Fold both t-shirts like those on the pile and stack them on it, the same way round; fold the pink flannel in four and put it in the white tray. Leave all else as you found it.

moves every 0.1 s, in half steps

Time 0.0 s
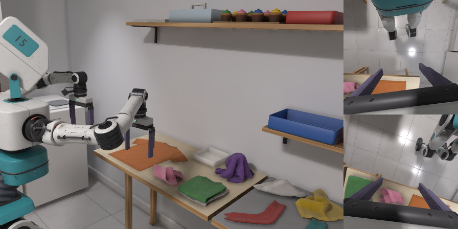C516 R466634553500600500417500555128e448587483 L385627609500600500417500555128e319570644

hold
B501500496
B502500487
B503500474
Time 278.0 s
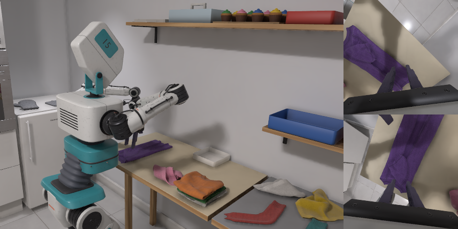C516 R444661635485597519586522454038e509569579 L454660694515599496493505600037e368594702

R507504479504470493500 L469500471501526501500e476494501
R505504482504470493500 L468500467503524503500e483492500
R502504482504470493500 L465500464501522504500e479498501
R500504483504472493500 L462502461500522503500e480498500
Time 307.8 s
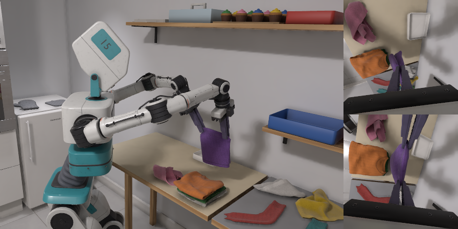C516 R567615562522594526560466573007e489571509 L543615582549587499560467573007e472568647

R500500504 B500500477
L500500504 B500500488
R500500504 L500500504
R502500502500500500500
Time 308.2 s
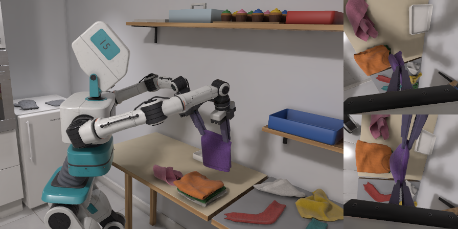C516 R566615555524594524563466570007e486571506 L543615576549587497563467570007e475568644

hold
L500500500
hold
hold
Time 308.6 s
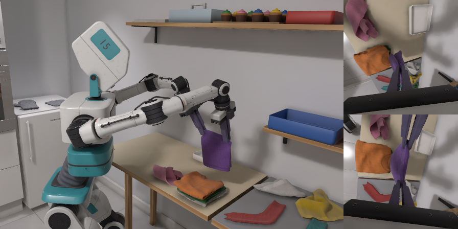C516 R567615555523594525563466570007e486571506 L543616576549587497563467570007e475568644

R500500500
hold
hold
hold
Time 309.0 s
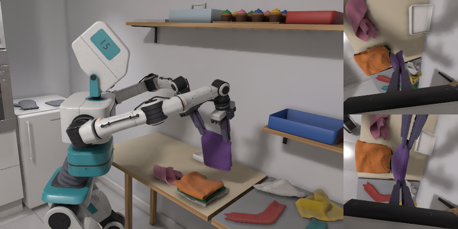C516 R567615555523594525563466570007e486571506 L543616576549587496563467570007e475568644

hold
hold
hold
R505508510 L505508510
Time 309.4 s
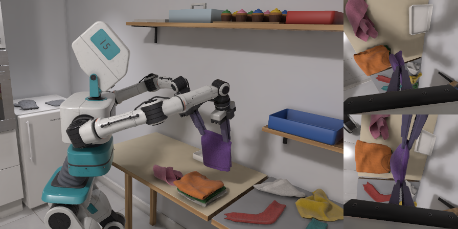C516 R567615555523594525563466570007e486571506 L543616576549587497563467570007e475568644

R508518521502500498500 L508518521502500498500
R508524523502500496500 L508524523502500496500
R505522516502500496500 L505522514500502496500
R501524508 L501522510
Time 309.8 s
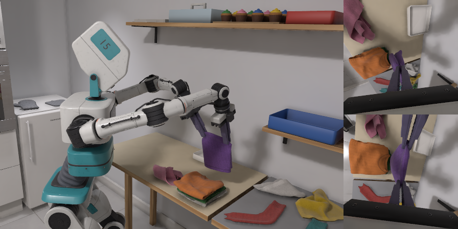C516 R568619559525593526562464570007e487573507 L545619580551586497563465570007e476571648

R502526504504502498500 L500526506502500498500
R498528496504502496500 L498528498504500496500
R493528489504500494500 L493528487504500494500
R487526483506500494500 L487526483504500494500
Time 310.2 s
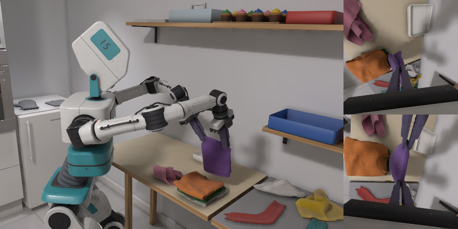C516 R568626559528592528561460568007e486576500 L544626580553585499562462569007e476573649

R485526481506500496500 L483526481506500496500
R484524479506500496500 L482522479506500496500
R480520476504500496500 L480520478504500494500
R478516474504500494500 L480518476504500494500
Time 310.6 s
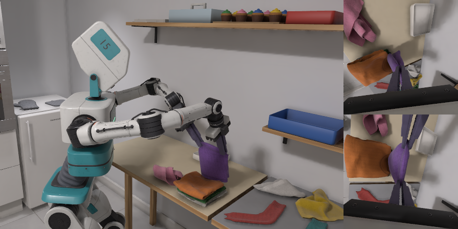C516 R564631554531590532560456567007e483578487 L540631575557582502560457567007e477574645

R478516476506500494500 L478516474506502494500e500492472
R478516474506500496500 L478516474506500494500
R476516474506500496500 L476516474504500496500
R476518474506500494500 L476518474504500496500
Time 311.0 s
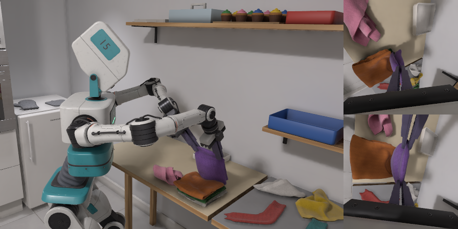C516 R559635549535587536558450565007e478581476 L535635570560580506559452565007e478573639

R478522474504500494500 L478522474506500494500
R478524474504500496500 L476524472506500494500
R478524474506500496500 L476524474504500494500
R478526474506500494500 L478524476504502494500
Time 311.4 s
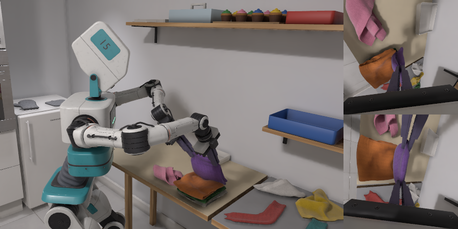C516 R554640543538584539556445563007e472585466 L530640564563577509556447563007e478574631

R480526476506500494500 L482524477506502494500
R482526479506500496500 L482526479506500496500
R484528479504500496500e474510472 L481528481506500496500
R485528481504500494500 L485528481506500494500
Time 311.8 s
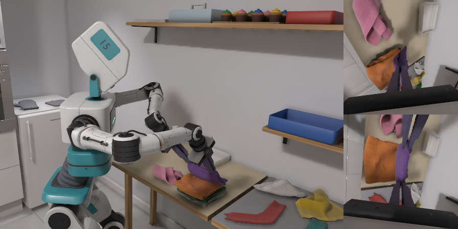C516 R550645538541581542554441560007e466588458 L526645559565575512555443561007e478577623

R487526483506500494500 L485528483504500494500
R487530483506500494500 L485528483504500494500
R489528485504500494500 L487528485504500494500
R493516491 L493516491
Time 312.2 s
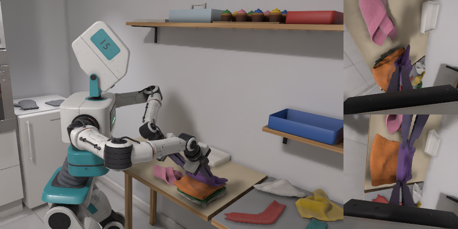C516 R547652534545577546551436558007e461592453 L523652555569571515552437558007e478580616

R498504498502500500500
hold
R500500500 L500500500
hold
hold
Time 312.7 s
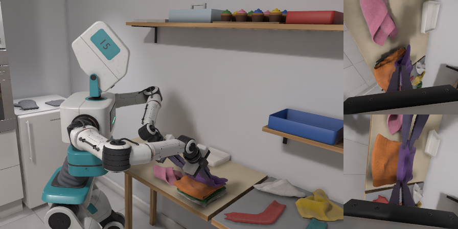C516 R546653534544577546551436557007e460592453 L523653555569571515552437558007e478580616

hold
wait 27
L500500500502500500500e506520504
Le511542511
Le513554515
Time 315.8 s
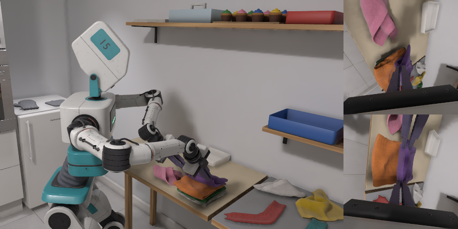C516 R546653534544577546551436557007e460592453 L523653555569571516552437558007e479585617

Le509552509
R494508494500500498500 L496508496500500498500
R489520485502500496500 L491520491500502496500
R487524483504500496500 L487524489502502494500
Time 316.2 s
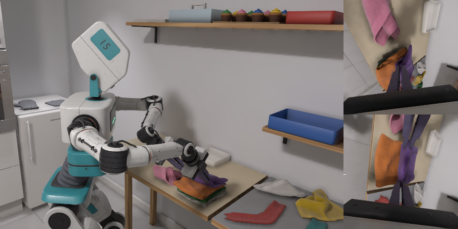C516 R545654533545576547550435557007e459594451 L522655554570570515551436557007e480593617

R489522483504500496500 L489520489502502494500
R491518487 L493518491502500496500
R493518491502500498500 L494516494502500498500
R496514494 L494514494502500498500
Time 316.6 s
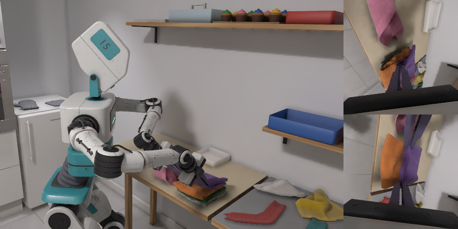C516 R543659530547574549549433556007e455596449 L520659552572567516550434556007e479595614

R498512494502500498500 L496512496
R498508498 L498508498
hold
hold
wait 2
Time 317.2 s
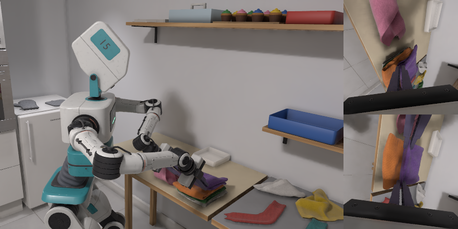C516 R542661529547573549548432555007e454597448 L519661551572567516549433556007e479596612

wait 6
R500500498500500500510 L500500500500500500503
R500500498500500500504
R500498498500500500515 L498498500502500500514
hold
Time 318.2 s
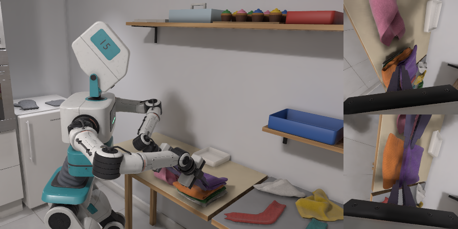C516 R542661529547573549548432555012e454597448 L519660551572567517549433555007e479596612

R500496500500502500520 L498498498500500500525
R498496500 L498496498
R496496498500500500523 L496496500498502500500
R494498494 L492496499
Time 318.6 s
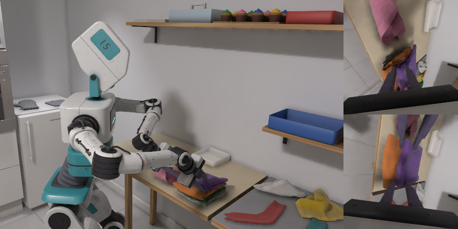C516 R542660528547573549549432555034e454597448 L519660551572567516550433555032e479596613

R493496489 L486496499496504498504
R489496485 L480496498494504498500
R487494483500500500504 L478494500494504498500
R485494483 L474494500496504500500
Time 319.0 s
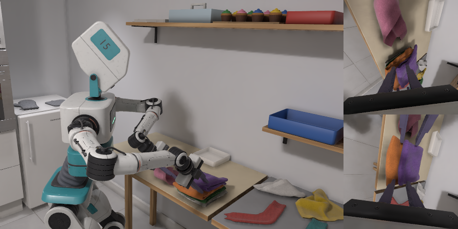C516 R540658525547573549549432555038e450597446 L514658551574566511550435556036e479595615

R485492481 L474494502496504500504
R487490483 L474492504496502500500
R489488485500500502500 L476488504494502500500
R489484487496500504500 L476482504494502504500
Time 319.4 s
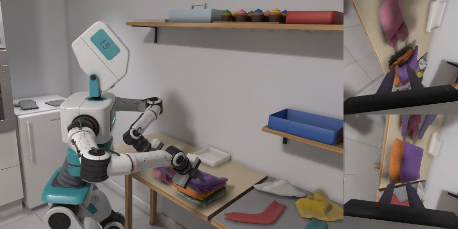C516 R537657522547574549549432555038e446597444 L509657552574566507551436558040e480595617

R489474489492500505500 L477474506494500506500
R489466489491500507500 L477468510491500507500
R489462489493500510500 L477462510491502507500
R491458489493500510500 L477456510492502505500e502474526
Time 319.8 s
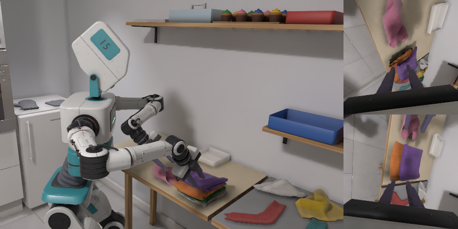C516 R534648519542579544553439559038e445595444 L503648554571571501556444561040e481592622

R492466493494500506500 L481464509494500504500e499466516
R496484498 L492484505
hold
hold
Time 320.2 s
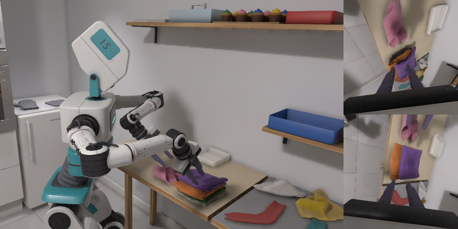C516 R533645518541581542554441560038e446593444 L501645555570572500556446562040e481588625

hold
R489494515496498506500 L492496527499498508500e500476530
R479488533493498510500e527478516 L486492557497496514497e499466560
R477486542491498511500 L483490567495496516500e500482574
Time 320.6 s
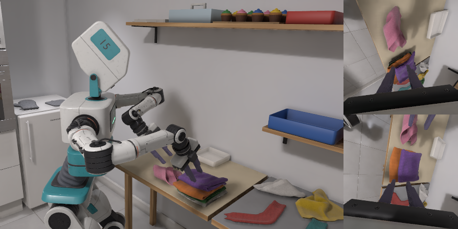C516 R531643523537584540556446563038e449591446 L500644563565576500558450564040e481584631

R477490540491500511500 L481494563495496518500e498498574
R477494538491500513500 L482496559497496518500
R479494541491498513500 L484496559497496516500
R479494543491498511500 L484498557497494516500
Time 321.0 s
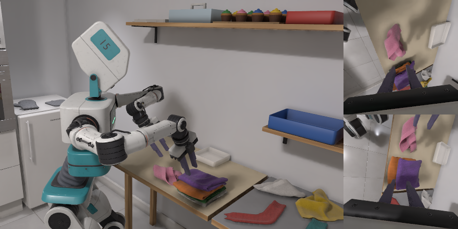C516 R526642531529589534560455566038e457586451 L496643574556583498562459567037e480584647

R479496543491498511497 L484498553495494516500
R479498541491498511500 L484498549495496516500
R479498543491498511500 L484500547497496516500
R479500543493500512500 L485502543499496516500
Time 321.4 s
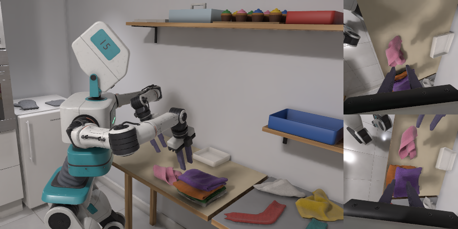C516 R521641541520594528563466570036e465582459 L492642587545589497564470571037e477587661

R481502543493500510500 L483502541499498514497
R481504543493498510500e531480540 L483504539497498512497
R481506545493498510500e531480544 L485506539497498512497
R481510545493500510500e531488544 L485510539499498514500
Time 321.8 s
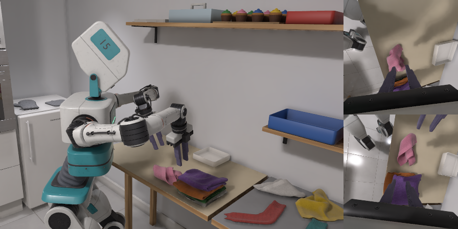C516 R517642551513597522565475572035e472578468 L488644595536593496566478572034e472589671

R480512547493500512500e531490546 L485510537499498514500
R482514547493500512500 L485510533497498512500
R482516547493500510500 L486514531497498512500
R482518547493500510500 L486516529499500514500
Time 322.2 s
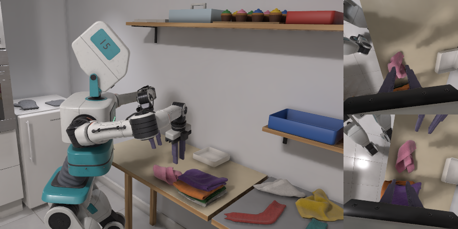C516 R512646561504598517566484573035e479576479 L485646603526596494567486573034e467592680

R482518547493500510500 L486516529499500514500
R484520549495498510500 L486518527497498514500
R485520545495498510500 L486516521497498512500
R492512527 L493510512
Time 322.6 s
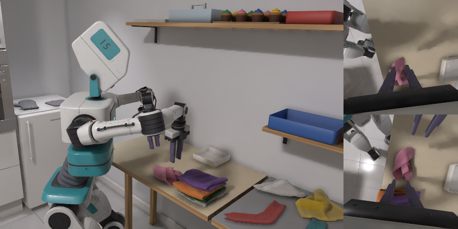C516 R509650571497599512567493574035e485577491 L482650608517598493567494574034e462595686

hold
R500500500
hold
R500500500500498500497
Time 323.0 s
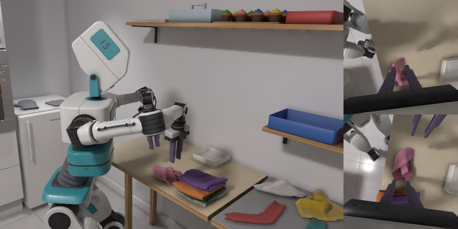C516 R509650571497599513567492574035e485577493 L482650608517598493567494574034e462596687

R500502496498486498500 L508504501502506502500
R500504494498474496500 L514510501504512506500
R500506494498468496500 L516512499504514506500
R500506494496468498500 L516512499502514504500
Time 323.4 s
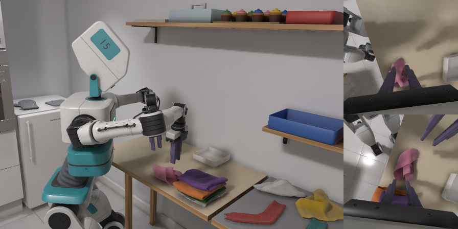C516 R509651570497599511551492586032e485578493 L485652608513599493573495568034e463597686

R500508494496468498500e502498506 L516514499502514504500
R500510496498468496500 L516514499504514506500
R500510496498468496500 L514514499504514506500
R500512496496468496497 L512514497502514504500
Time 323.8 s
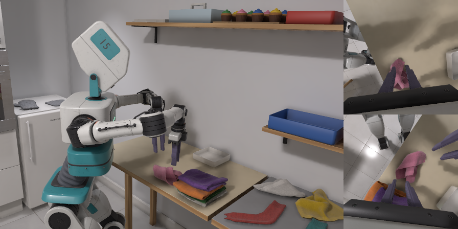C516 R509653569498600508531493595032e486579493 L488655608508599494580497560034e465598684

R500512498496468496500 L510514497502514504500
R500512498498468496500 L510516497504514504500
R500514496500472498500 L510516497504512504500
R500516496500474498500 L510516497502510504500
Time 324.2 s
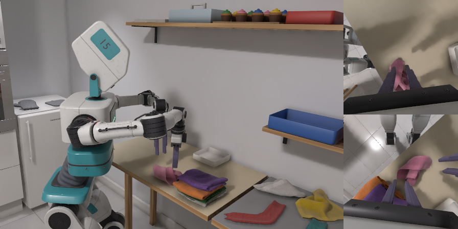C516 R509656569499600506505494600029e486581494 L491659607504600496586499551034e466600682

R500518496498476498500 L508518497502510504500
R500520498498476500500 L508520497502510504500
R500524498500476500500 L508520497502510504500
R502526498500476498500 L506520496502510506500
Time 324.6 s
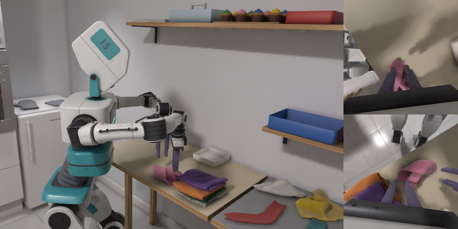C516 R509660568498600506488494599029e487584494 L492662606500600497589501545034e468602679

R500528496500476498500 L506520496502510504500e507502490
R500528498500476498500 L506520496502510504500
R500530498500476500500 L506522496502510504500
R500528500500478500500 L504522498500508504500
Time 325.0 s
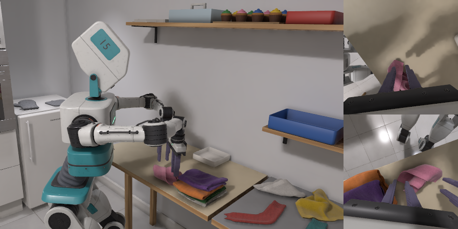C516 R509667568498600505468494594029e488588494 L494668605496600498593505537034e469603677

R500518500500486498500 L502512498500506502500
hold
L500500500
hold
R500502500 L500502500
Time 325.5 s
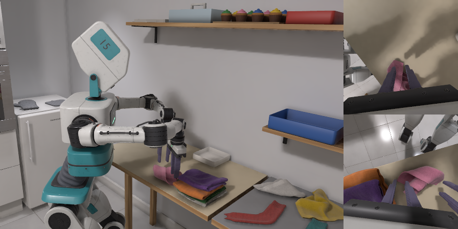C516 R509669568498600505464495593029e488589494 L494669605495600498593505535034e470604676

R502510500 L500510498
R502518500 L500520498
R502522500e502504504 L502524498
R502524500 L502522498500500500497
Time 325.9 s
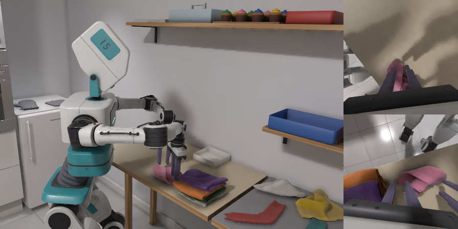C516 R510672568498600505464495593029e488590494 L494672605495600498593505535034e470606676

R502522500 L500522498
R502524500 L500524498
R502524502 L500522496
R502522500 L502522496
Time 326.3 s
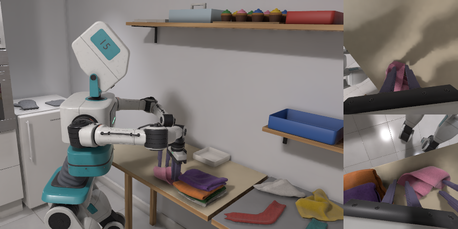C516 R510677568498600505464495593029e489592495 L494677605495600498593505535031e470609675

R500516500 L500518498
R500510500 L500512500
R500508500 L500510500
R500510500 L500512500
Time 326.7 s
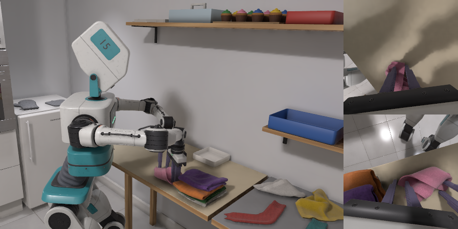C516 R510680568498600505464495593029e489594495 L494680604495600498593505535031e470610675

R500510500 L500512500
R502508500500500500497 L498514502500500500497
R500508500 L498516500
R500508502500500502494 L496514500502500500493
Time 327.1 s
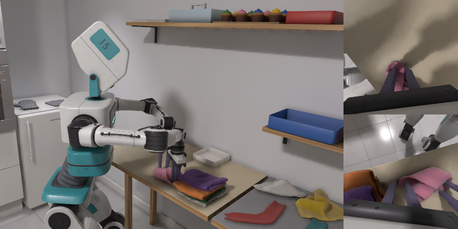C516 R510681568499600506464494593028e489595495 L494680604495600497593506535028e470610675

R500508502
R500508502498500500496 L498514502502500498496
L496514500
R500508502498500500497 L498514500502498498497
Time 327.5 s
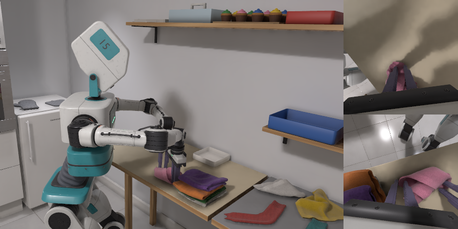C516 R510681569498600505464494593020e489595496 L493680604495600497593506535021e470611675

R500508504 L496514500
R500508502498500500496 L496514500502500498496
R498508504
R500508502500500500497 L498514500502500500496
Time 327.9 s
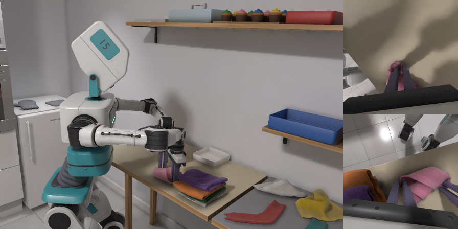C516 R510681569499600505464495593013e489595497 L493680603495600498593505536015e470611675

R500508502 L496514500
R500508502500500502497 L496516500502500500497
R498508504
R498508504498500500497 L496516500500500498497
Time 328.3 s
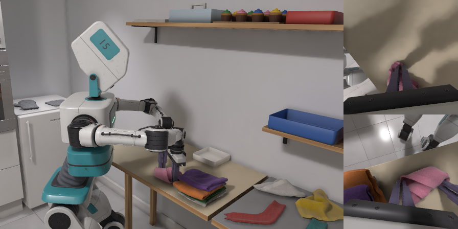C516 R509681570498600506464494593007e489595497 L492680603495600498593506535009e470611675

L494514500
R498508502 L496516500502500500500
L496516500
hold
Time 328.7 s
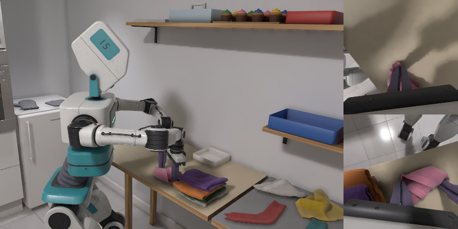C516 R509681570499600505464495593004e489595497 L492680603495600498593505536006e470611675

R500508502500500502490 L496516500500500500490
hold
hold
L496516500502500502500
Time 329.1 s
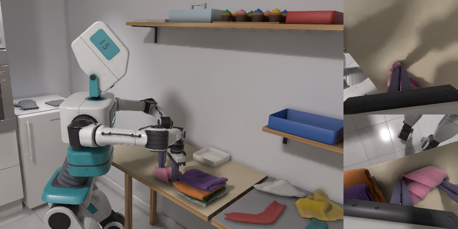C516 R509681570498600505464495593003e489595498 L492680603496600498593505535004e470611675

hold
hold
hold
R496496504500510500500 L494504506500502500500
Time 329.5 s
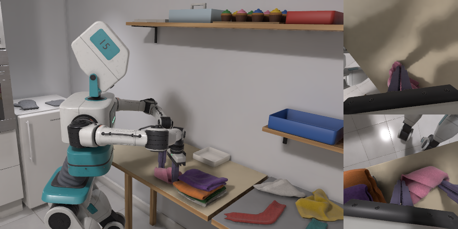C516 R509681570498600505465495594003e489595498 L491680603496600498593505535004e470611675

R492484505500520502500 L491492509500504498500
R492474503498522502500 L491480509500504496500
R492470503498522502500 L493472510500504494500
R492470503498524502500 L497470510498504496500
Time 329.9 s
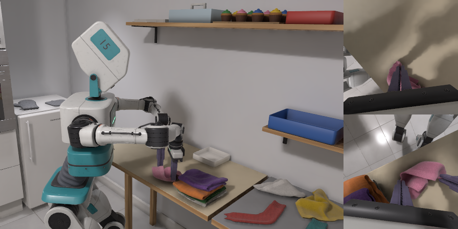C516 R508676571498600504479495598003e489592498 L490676605499600498594502533004e468609678

R492470501500524502500 L499470508498504496500e493478516
R494468502500522504500 L499468508500504496500
R494468500498522504500 L500468506500506496500
R496468500498524502500 L502468506498506496500
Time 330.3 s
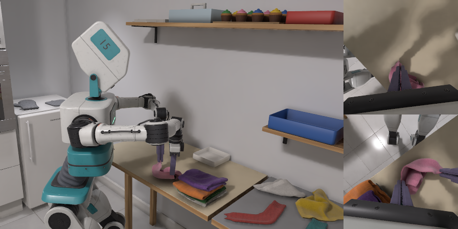C516 R506668572497600504499496600003e489588498 L490668607502600497596499529004e467604680

R496468498498524502500 L504468506498504496500
R496468496502524502500e494476494 L504466504498504496500
R498466496504524500500 L506464504498506498500
R496464496504526498500 L508464505498506498500
